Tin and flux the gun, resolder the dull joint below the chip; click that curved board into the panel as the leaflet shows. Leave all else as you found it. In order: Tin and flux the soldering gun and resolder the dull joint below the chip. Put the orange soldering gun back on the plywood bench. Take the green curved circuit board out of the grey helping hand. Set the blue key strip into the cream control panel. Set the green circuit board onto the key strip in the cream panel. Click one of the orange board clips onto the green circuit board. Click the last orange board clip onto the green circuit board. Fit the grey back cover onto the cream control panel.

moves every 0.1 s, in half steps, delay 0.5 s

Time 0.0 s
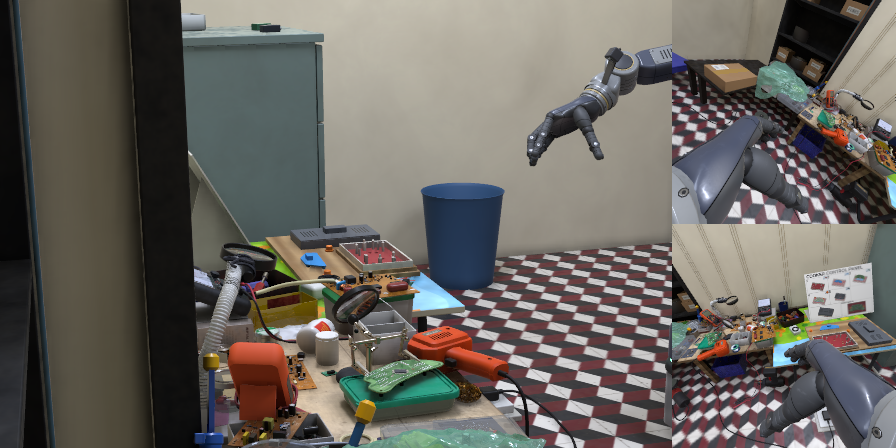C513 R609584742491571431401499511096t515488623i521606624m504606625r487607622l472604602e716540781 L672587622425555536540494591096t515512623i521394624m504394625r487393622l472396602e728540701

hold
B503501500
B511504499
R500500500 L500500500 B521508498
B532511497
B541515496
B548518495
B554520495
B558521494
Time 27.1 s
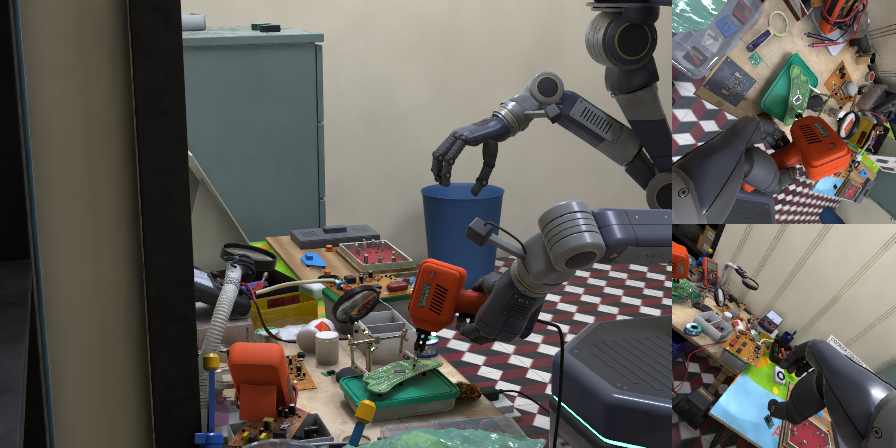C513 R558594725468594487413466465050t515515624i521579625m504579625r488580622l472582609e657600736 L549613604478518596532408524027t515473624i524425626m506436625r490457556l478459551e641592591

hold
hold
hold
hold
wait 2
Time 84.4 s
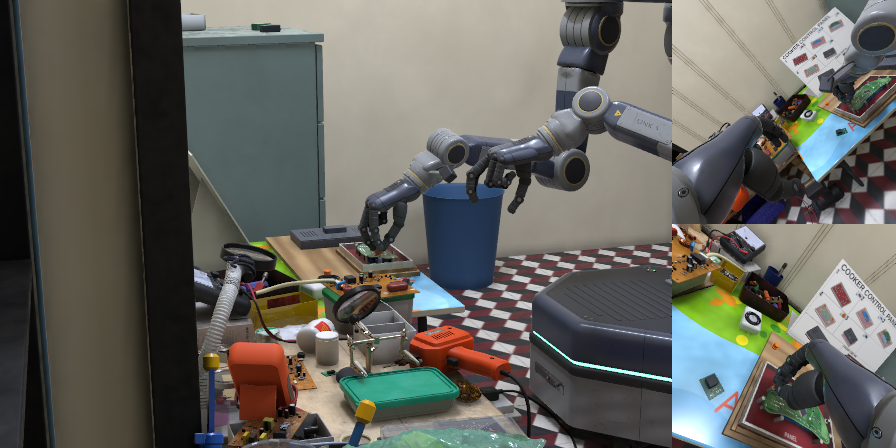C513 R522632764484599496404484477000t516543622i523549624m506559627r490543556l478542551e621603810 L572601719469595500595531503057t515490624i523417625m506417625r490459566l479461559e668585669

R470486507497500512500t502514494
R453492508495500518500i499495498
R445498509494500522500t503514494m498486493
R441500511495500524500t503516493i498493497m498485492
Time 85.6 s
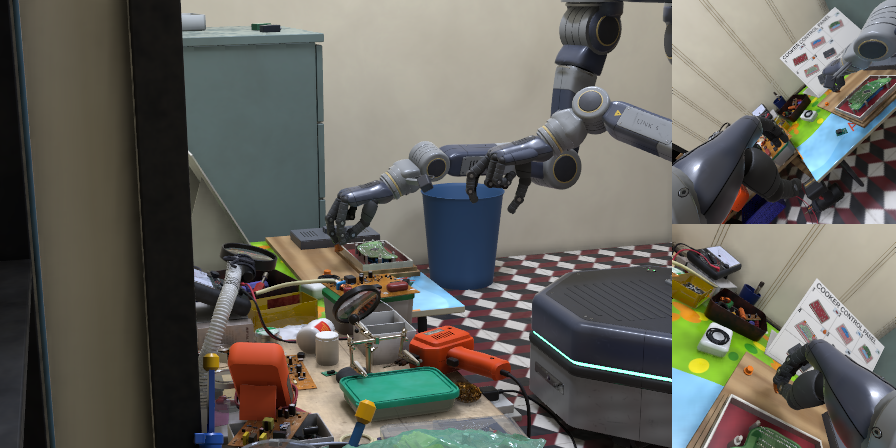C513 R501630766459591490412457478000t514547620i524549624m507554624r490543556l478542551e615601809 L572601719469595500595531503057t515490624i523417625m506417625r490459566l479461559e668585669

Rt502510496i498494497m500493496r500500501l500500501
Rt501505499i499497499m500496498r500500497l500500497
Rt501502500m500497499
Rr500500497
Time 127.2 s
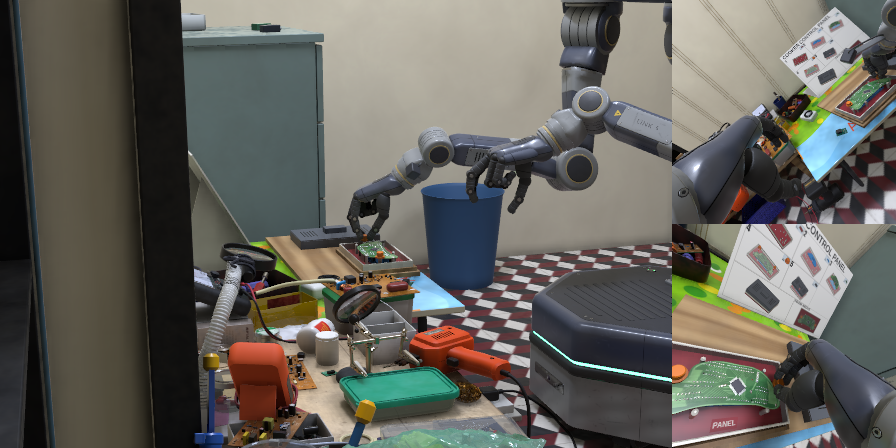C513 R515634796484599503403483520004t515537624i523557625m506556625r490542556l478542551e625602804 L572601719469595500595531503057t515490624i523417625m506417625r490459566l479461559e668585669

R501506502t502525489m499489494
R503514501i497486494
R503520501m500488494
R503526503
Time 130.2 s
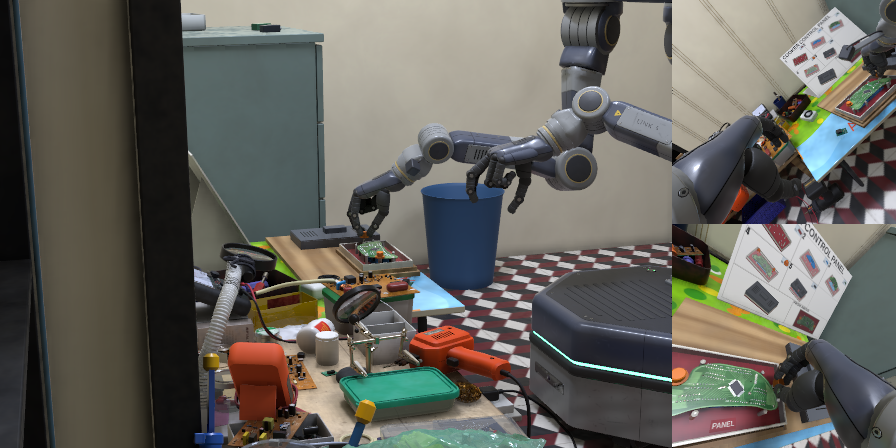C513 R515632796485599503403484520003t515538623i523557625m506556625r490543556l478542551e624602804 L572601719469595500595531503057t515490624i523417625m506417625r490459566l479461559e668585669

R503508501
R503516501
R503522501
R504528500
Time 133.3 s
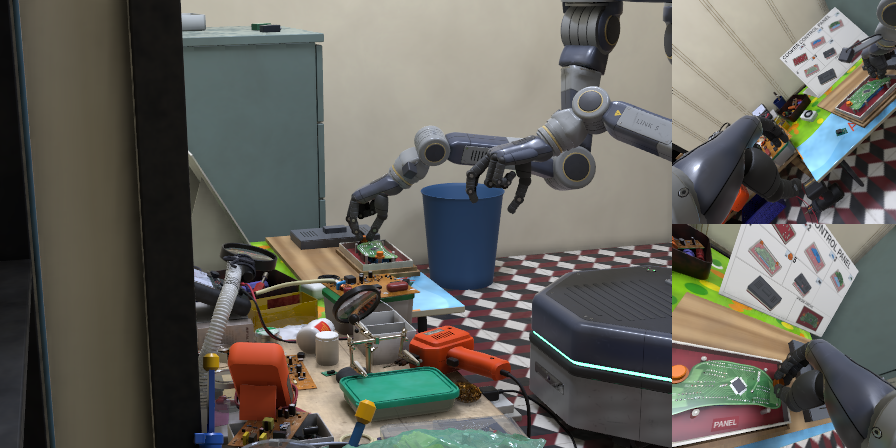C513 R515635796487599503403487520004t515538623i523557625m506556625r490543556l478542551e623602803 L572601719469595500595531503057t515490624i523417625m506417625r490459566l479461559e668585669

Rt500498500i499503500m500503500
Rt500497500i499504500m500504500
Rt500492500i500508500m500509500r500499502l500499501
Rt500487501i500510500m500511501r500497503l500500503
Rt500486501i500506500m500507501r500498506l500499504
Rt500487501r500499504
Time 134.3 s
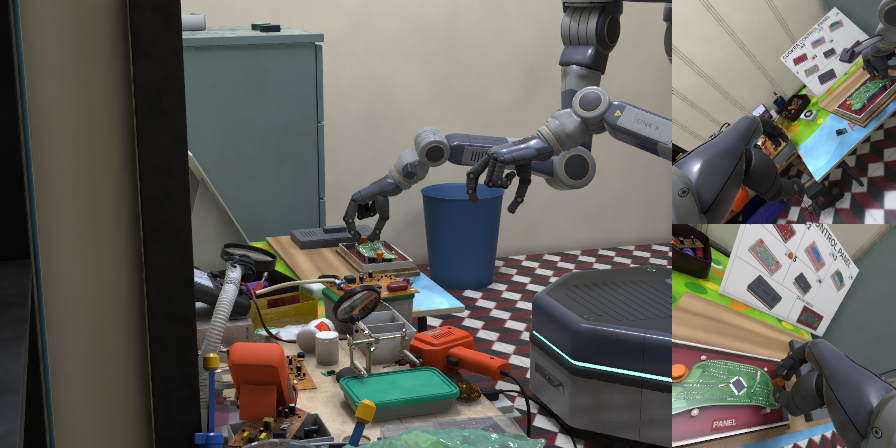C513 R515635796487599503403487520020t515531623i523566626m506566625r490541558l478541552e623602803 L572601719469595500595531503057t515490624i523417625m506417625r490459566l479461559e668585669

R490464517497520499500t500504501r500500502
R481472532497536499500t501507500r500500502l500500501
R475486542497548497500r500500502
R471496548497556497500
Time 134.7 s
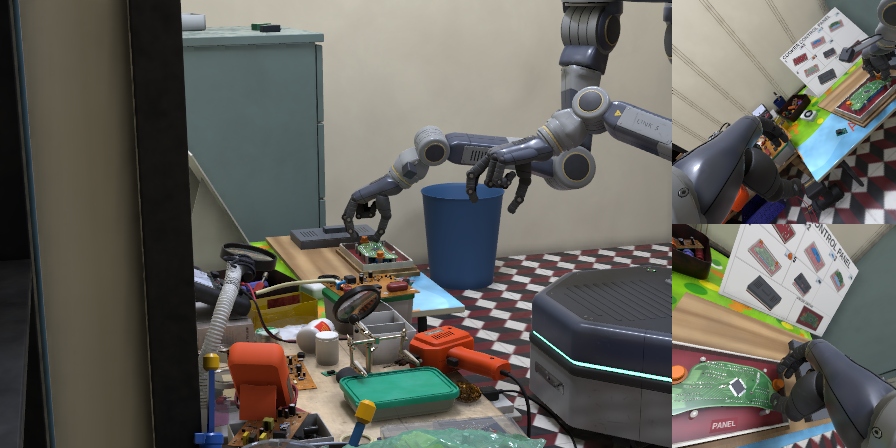C513 R515634796488599503403487520034t515520624i523569626m506569626r490540563l479539558e623601802 L572601719469595500595531503057t515490624i523417625m506417625r490459566l479461559e668585669

R471498552498558496500
R471498552498558496500
R470498551497560497500
R470498551497560497500
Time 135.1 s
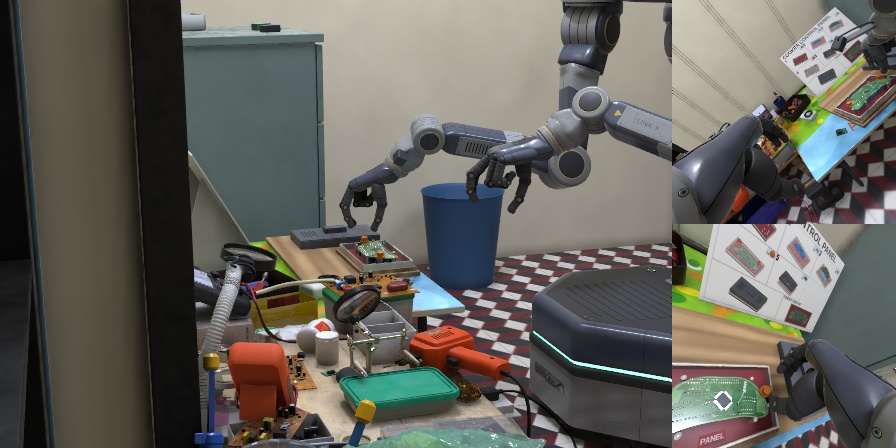C513 R513628799488599503407488534032t515521625i523569626m506569626r490540565l479539559e619599799 L572601719469595500595531503057t515490624i523417625m506417625r490459566l479461559e668585669

R470498551496558495500
R476500544497548497500
R483502531499534498500
R490502517500520500500
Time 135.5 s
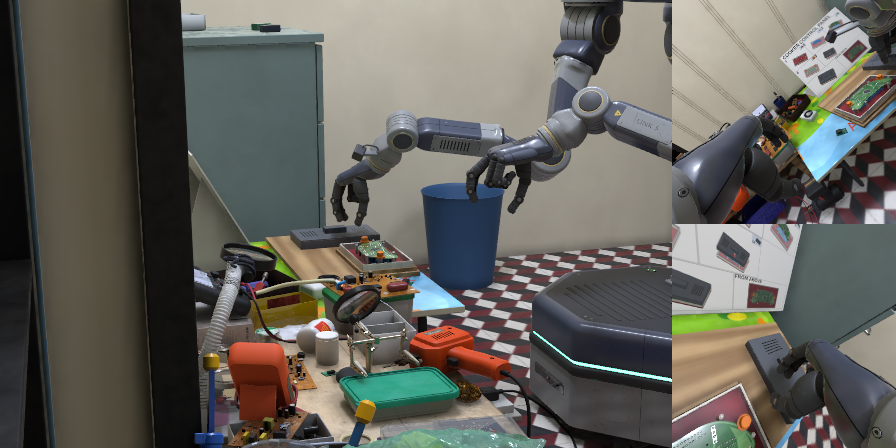C513 R505628812494600505434492574030t515524624i523569626m506569626r490540566l478539560e602589791 L572601719469595500595531503057t515490624i523417625m506417625r490459566l479461559e668585669

hold
hold
hold
hold
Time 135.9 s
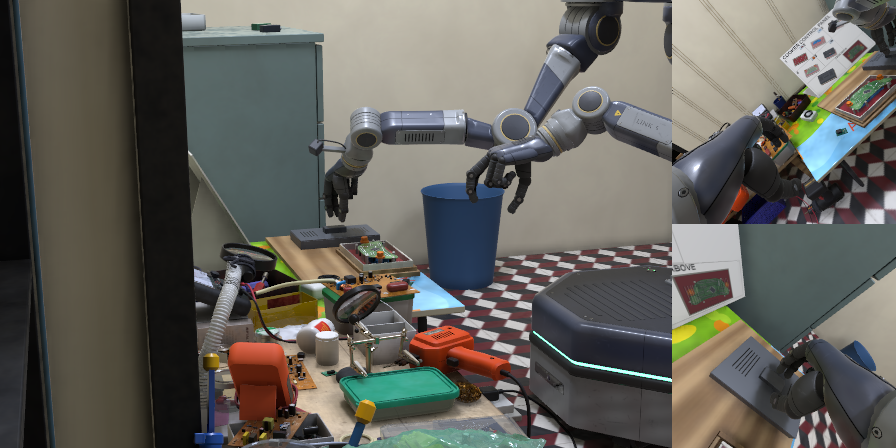C513 R500628821498600503465496593030t515524624i523569626m506569626r490540566l478539560e590581792 L572601719469595500595531503057t515490624i523417625m506417625r490459566l479461559e668585669

hold
hold
R502500499
hold
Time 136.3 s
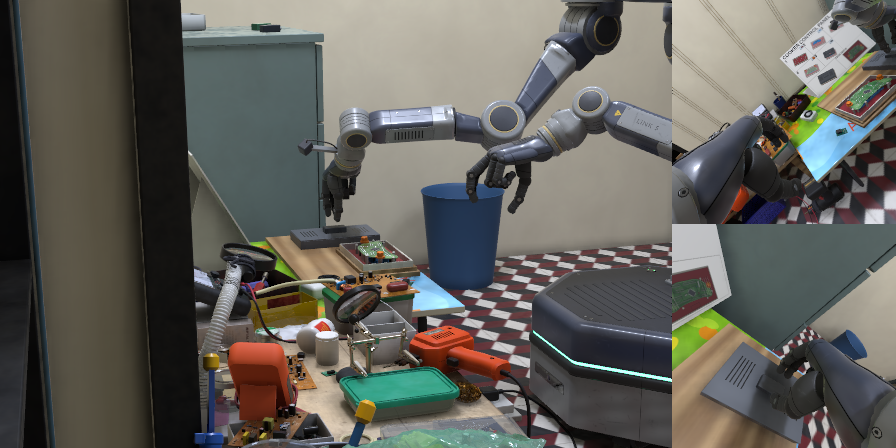C513 R499628823499600504473496596030t515524624i523569626m506569626r490540566l478539560e586578793 L572601719469595500595531503057t515490624i523417625m506417625r490459566l479461559e668585669

hold
hold
R501516502
R499532503499502498500
R501532502
R501522502
R503514501
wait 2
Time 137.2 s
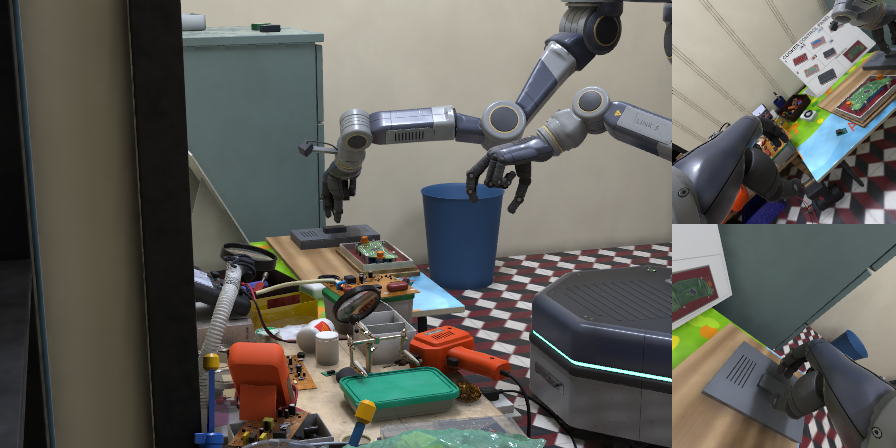C513 R499631823499600504473496596030t515524624i523569626m506569626r490540566l478539560e585578795 L572601719469595500595531503057t515490624i523417625m506417625r490459566l479461559e668585669

R501500502
Rt500504500i500495500m501495500
hold
Rt500505500i500494500m500494500
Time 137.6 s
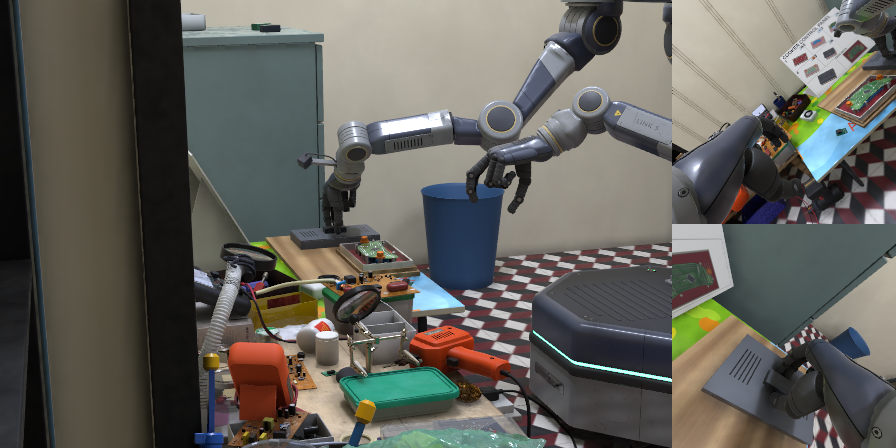C513 R499635823499600503474497596029t515525624i523569626m506569626r490540566l478539560e585578795 L572600719469595500595531503057t515490624i523417625m506417625r490459566l479461559e668585669

Rt500505500i500500499m500500499
Rt500505500
Rt500508498i500494499m500495498r500500499l500500499
Rt501515495i499489498m499489497r500500497l501500497
Rt502522492i498485496m499486495
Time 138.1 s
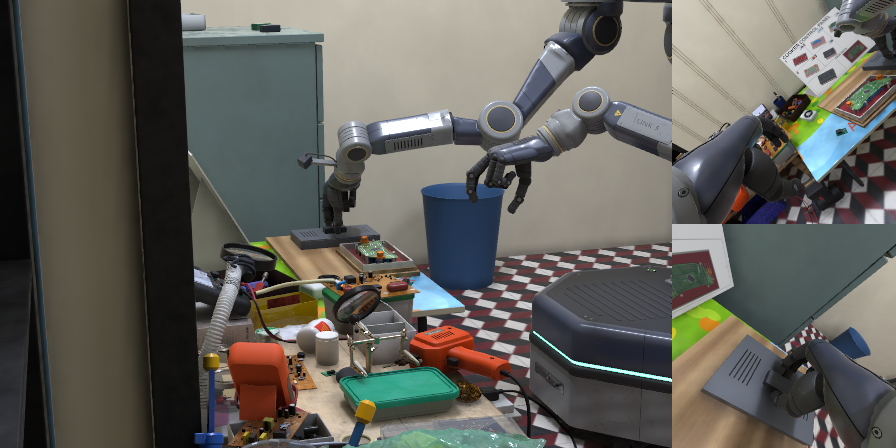C513 R499635823499600503474497596022t515527625i523565626m507565626r490540566l478539560e585578796 L572601719469595500595531503057t515490624i523417625m506417625r490459566l479461559e668585669

R502498499i498487496r500500497l501501497
R502488499t502523492r500500497
R500472500r500500497l500500498
R501454497r500500497l500500498
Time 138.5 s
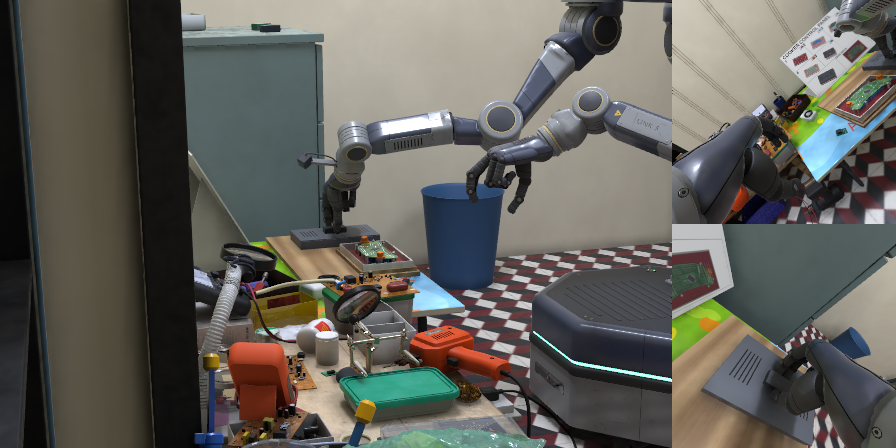C513 R499635823499600503474497596020t515529625i524564626m506564625r490540565l479539558e585578796 L572601719469595500595531503057t515490624i523417625m506417625r490459566l479461559e668585669

R505444491501496502500e507496477
R513458475501476502500m500489496r500501497l500501498
R522480460500454500500
R526494451500444500500
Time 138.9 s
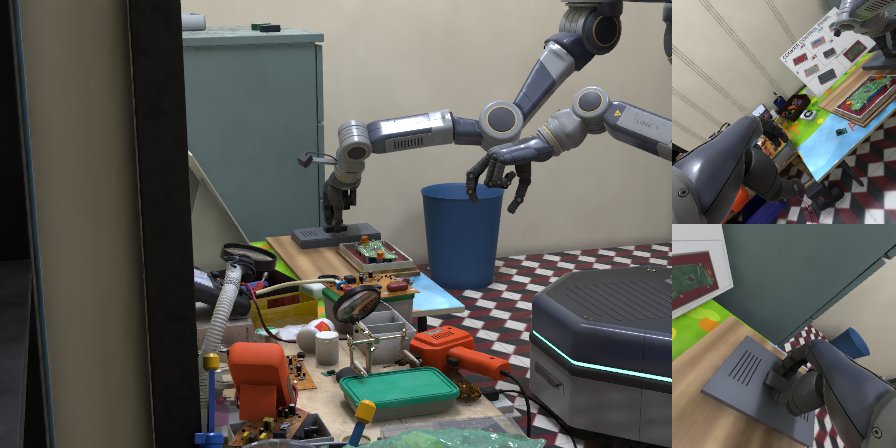C513 R499633823500600503474497596019t515529624i524563625m506563625r490540561l479540555e585578795 L571601719469595500595531503057t515490624i523417625m506417625r490459566l479461559e668585669

R527498447500442500500r500501499l500501498
R528500444500442500500
R528500444500444500500
R526498445500444500500r499501499
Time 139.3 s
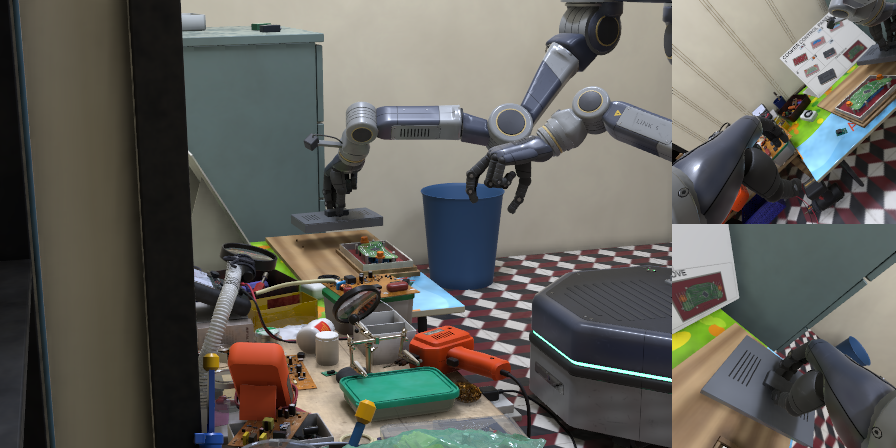C513 R500625819498600503462496592018t515529624i524563625m507563625r490540558l478540553e589579791 L572601719469595500595531503057t515490624i523417625m506417625r490459566l479461559e668585669

R526498445500442500500
R528500446499442498500
R528500446499442498500
R526498445500444500500
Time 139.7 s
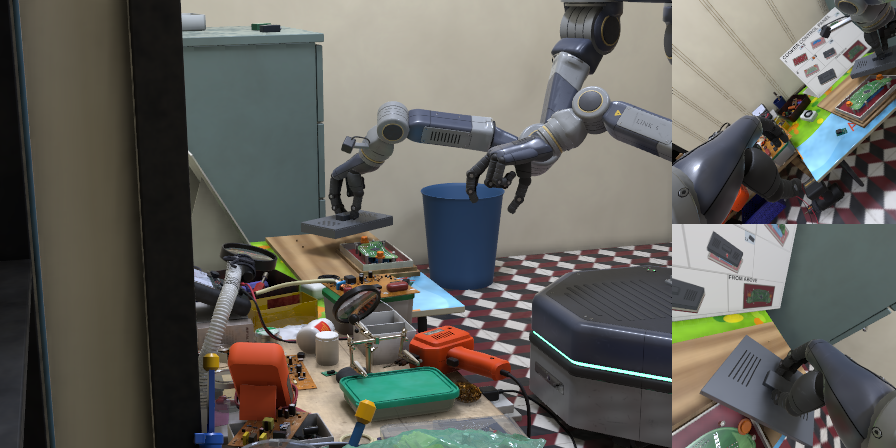C513 R507625805497600503423496563018t515529624i524563625m507563625r490542557l478542551e606591790 L572601719469595500595531503057t515490624i523417625m506417625r490459566l479461559e668585669

R526498445498444501500
R527500447497444499500
R526500451500448500500
R518502466500464500500e505502502
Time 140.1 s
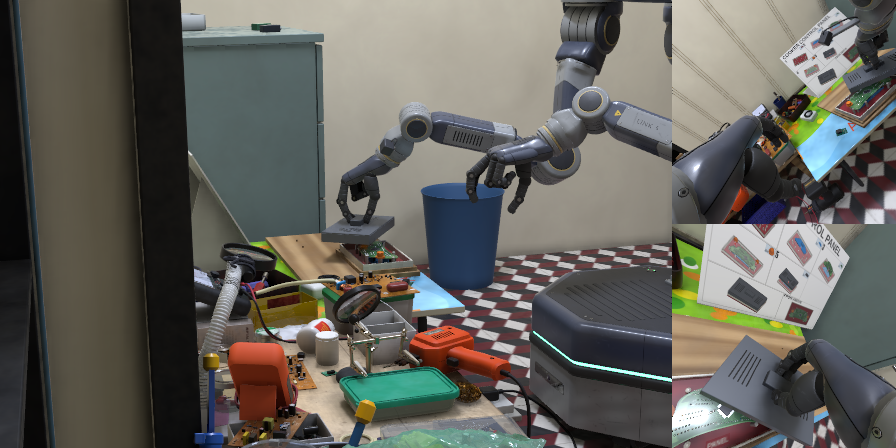C513 R513624793497600501403497524018t515529624i524563625m507563625r490542556l478542551e615597794 L572601719469595500595531503057t515490624i523417625m506417625r490459566l479461559e668585669

R508506483500482500500
R502504495497492499500
Rt503523492r500501500
hold
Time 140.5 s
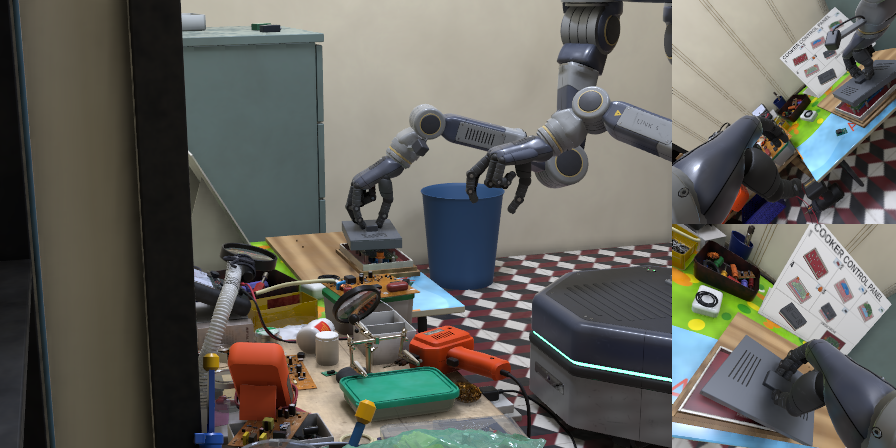C513 R519624781496600500402496482018t515529624i524563625m507563625r490542556l478542551e618599798 L572601719469595500595531503057t515490624i523417625m506417625r490459566l479461559e668585669

hold
hold
hold
hold
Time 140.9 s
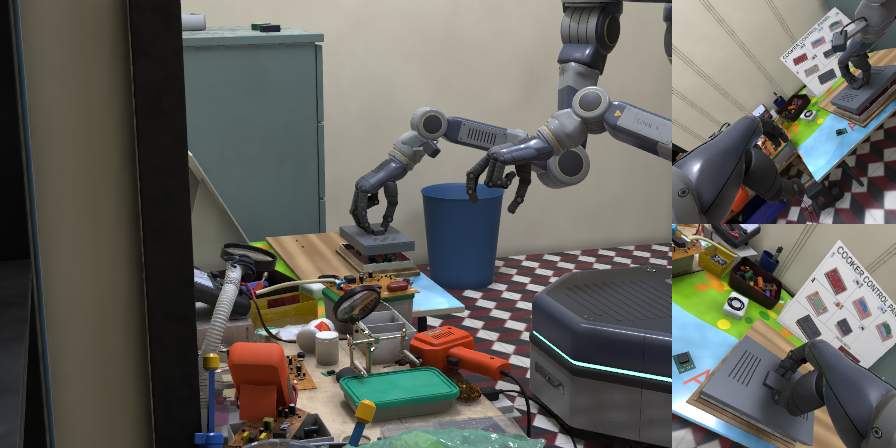C513 R520625779497600499404497474018t515529624i524563625m507563625r490542556l478542551e619599798 L572601719469595500595531503057t515490624i523417625m506417625r490459566l479461559e668585669

hold
R499506503503500501500
R499514503503502501500
R499518503
R500518500
R500518500
R503518501
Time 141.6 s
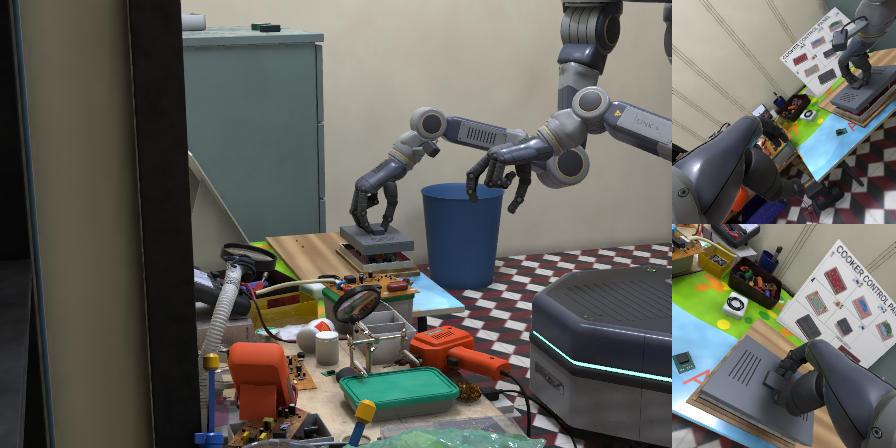C513 R520626779497600499404497474018t515529624i524563626m507563625r490543556l478542551e619599798 L572601719469595500595531503057t515490624i523417625m506417625r490459566l479461559e668585669

R503522501
R505532502
R505532502
hold
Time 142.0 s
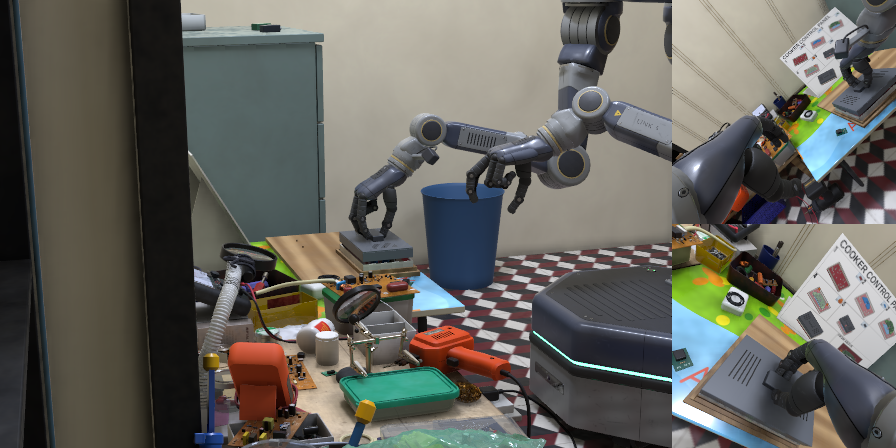C513 R519630779497600500403497475018t515529624i524563626m507563625r490543556l478542551e620600799 L572601719469595500595531503057t515490624i523417625m506417625r490459566l479461559e668585669

R503520503
R503510501
R503504501
R503498501
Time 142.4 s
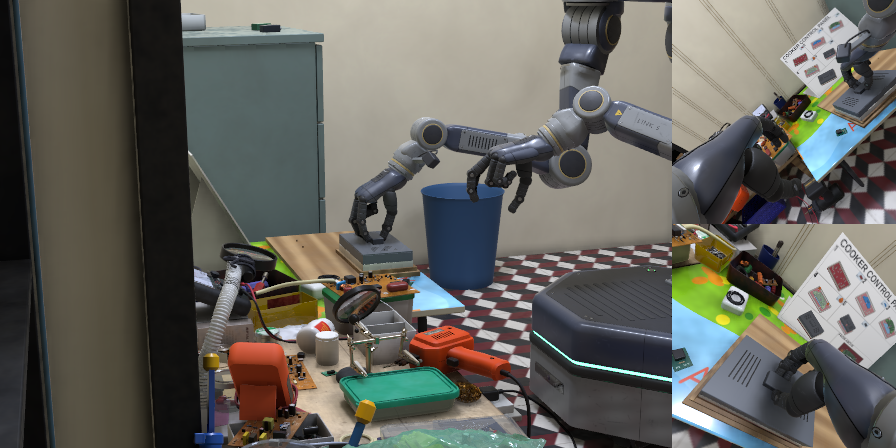C513 R519630779495600499403495475018t515529624i524562625m507562625r490543556l478542551e620600799 L572600719469595500595531503057t515490624i523417625m506417625r490459566l479461559e668585669

R503494501
R503490501
hold
R500494500
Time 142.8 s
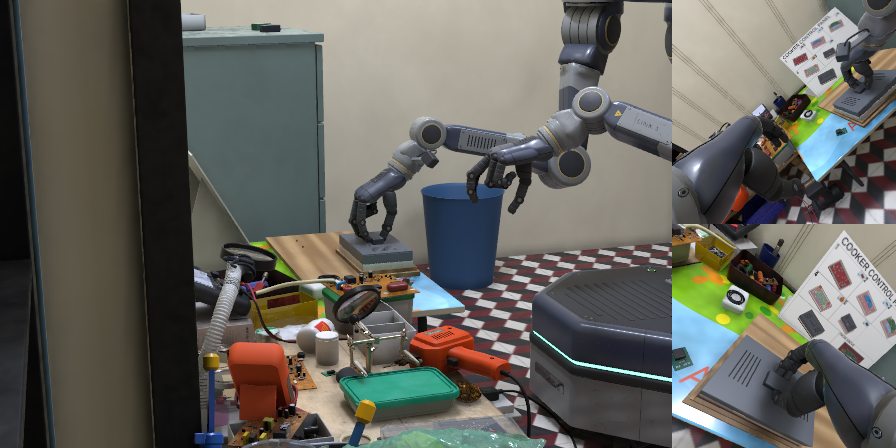C513 R519630779497600500403497475018t515529624i524562625m507562625r490543556l478542551e619600799 L572601719469595500595531503057t515490624i523417625m506417625r490459566l479461559e668585669

hold
hold
R501502502
R501506502
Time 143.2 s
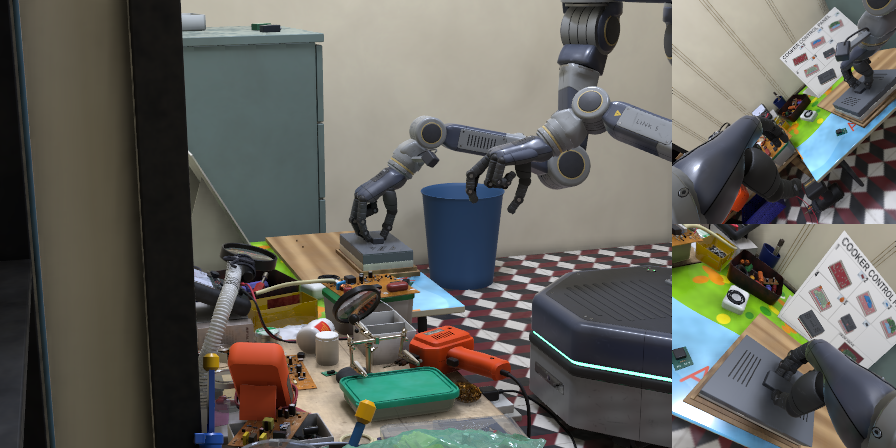C513 R519630779497600500403497475019t515529624i524562625m507562625r490543556l478542551e619600799 L571601719469595500595531503057t515490624i523417625m506417625r490459566l479461559e668585669

hold
hold
hold
R500500500t501512497i499494498m499494498
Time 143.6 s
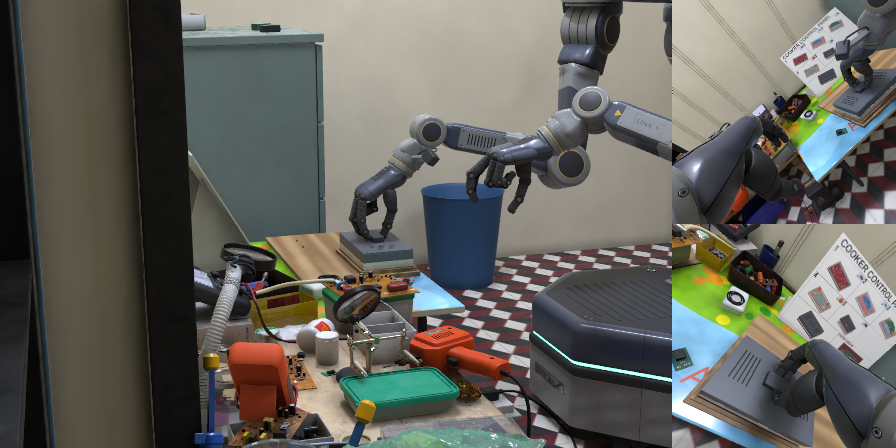C513 R519629779496600500403497474019t515529624i524562625m507562625r490543556l478542551e619600799 L572601719469595500595531503057t515490624i523417625m506417625r490459566l479461559e668585669

Rt500501500i500499500m500499500
Rt500499500i500502500m500502500
Rt500498500i500503500m500503500
Rt500497500i500504500m500504500
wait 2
Rt500498500
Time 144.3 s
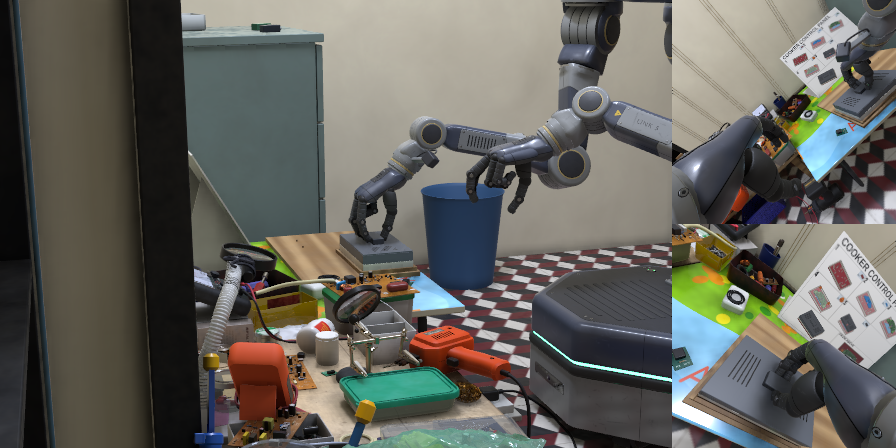C513 R519630779496600500403496475022t515527625i524563626m507563626r490543556l478542551e619600799 L572601719469595500595531503057t515490624i523417625m506417625r490459566l479461559e668585669

R503496501
R503488501t501497500
R503472503t500501500i500501500m500501500r500499502l500499502
R507458506499500503500r500497504l500499503
R520452522497498508500r500498506l501497504
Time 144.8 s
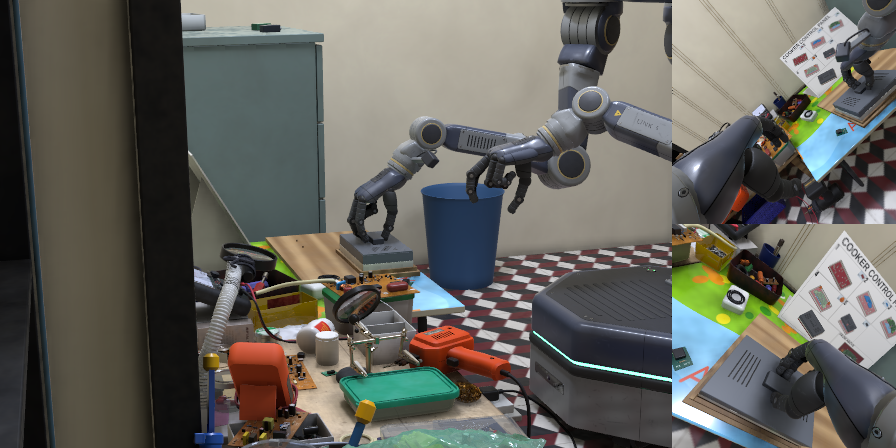C513 R519630779496600500403497475027t515525624i524567626m507567626r490543556l478542551e619600799 L572601719469595500595531503057t515490624i523417625m506417625r490459566l479461559e668585669

R544454544496496515500t500501500m499500500r500500504l501499505
R559458559493496518500t500501500r500500503
R565460563494496520500r500500502l500500503
R563464564494496520500r500500502
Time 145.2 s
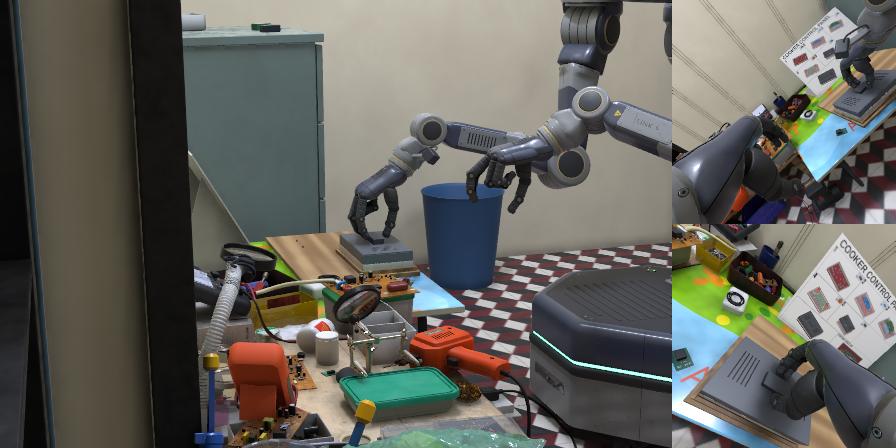C513 R520626780496600500403496475029t515524624i524568626m507568626r490542557l478541552e619600799 L572601719469595500595531503057t515490624i523417625m506417625r490459566l479461559e668585669

R559466559493496518500r500500502l500500502
R547472547493498514500r500500502
R532480532496498511500
R517490519
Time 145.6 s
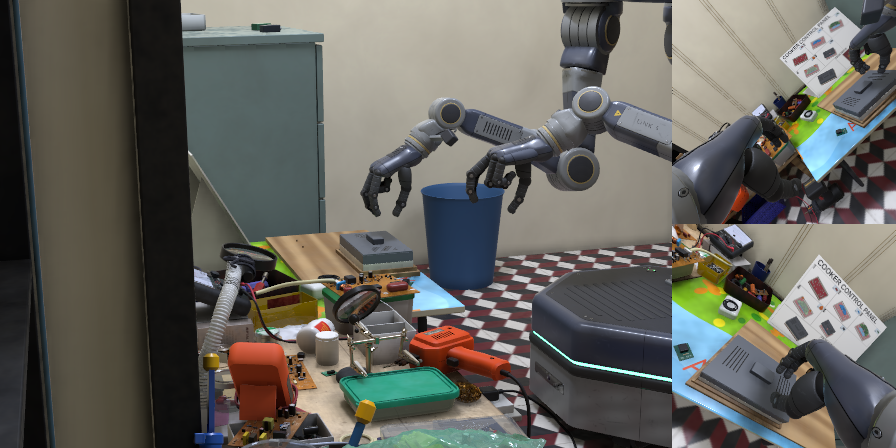C513 R527618788486599497405486473028t515525624i524568626m506568626r490541563l479539557e628603807 L572601719469595500595531503057t515490624i523417625m506417625r490459566l479461559e668585669

R508496508l501500500
hold
hold
hold
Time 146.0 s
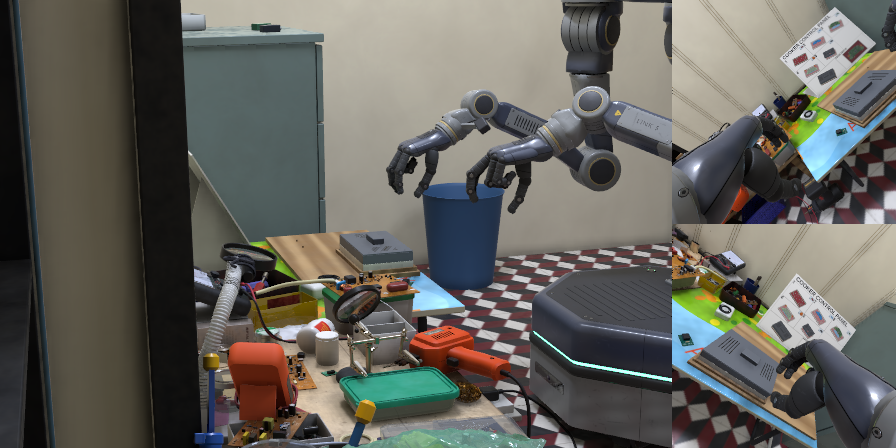C513 R540610800472596491409470472027t515526624i524568626m506568626r490541565l478539559e645605827 L572600719469595500595531503057t515490624i523417625m506417625r490459566l479461559e668585669

hold
hold
hold
hold
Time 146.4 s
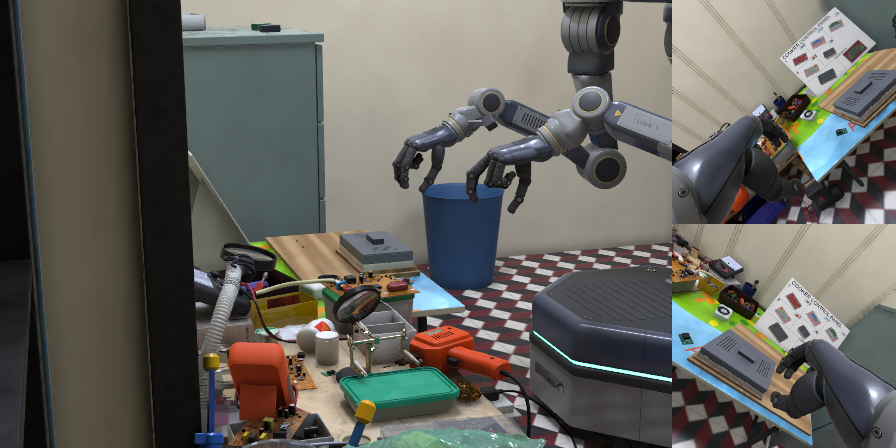C513 R541609802471595491409469471027t515526624i524568626m506568626r490541566l479539560e646605828 L572601719469595500595531503057t515490624i523417625m506417625r490459566l479461559e668585669

hold
hold
hold
hold
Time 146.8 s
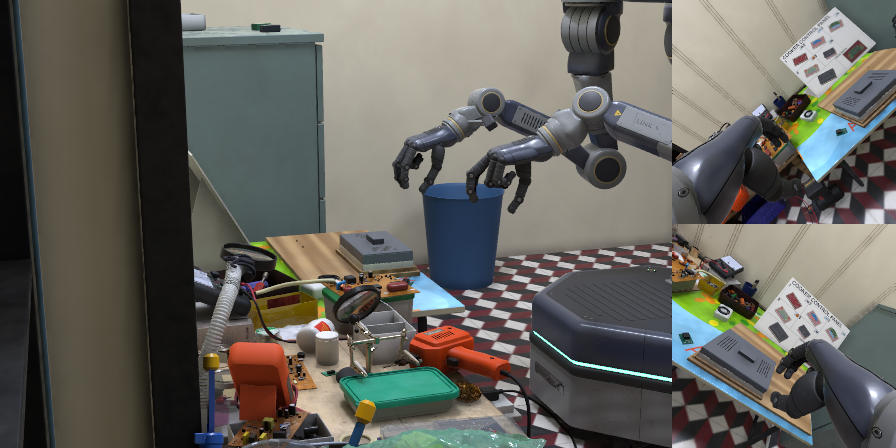C513 R541609802471595491409469471027t515526624i524568626m506568626r490541566l479539559e646605828 L572601719469595500595531503057t515490624i523417625m506417625r490459566l479461559e668585669

hold
hold
hold
hold
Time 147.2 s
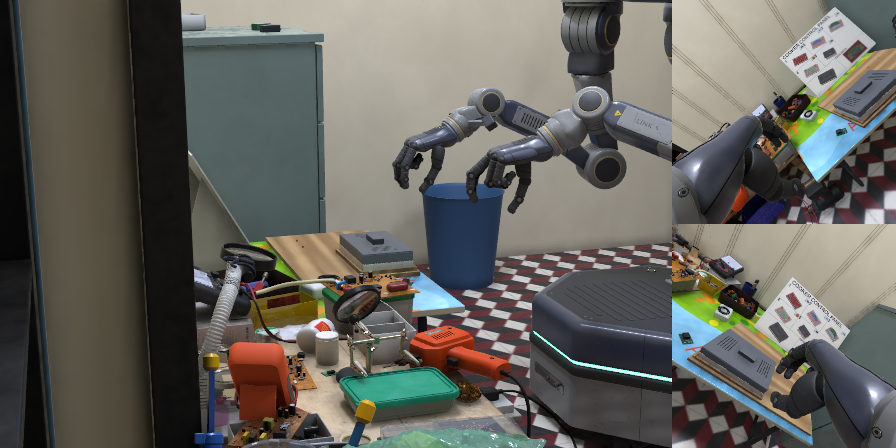C513 R541609802471595491409469471027t515526624i524568626m506568626r490541566l479539559e646605828 L572601719469595500595531503057t515490624i523417625m506417625r490459566l479461559e668585669

done
